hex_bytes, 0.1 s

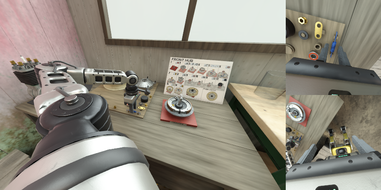R 246 -39 85, 0 100 0, 51 0 -86, 110. L -59 406 436, 0 100 0, -33 0 -94, 29. Base. Head 60 35. Camera 449, 0 57 82, 100 0 0

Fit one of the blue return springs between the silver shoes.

8008008008008008000007FE7FD812800800800BC0800800800800800
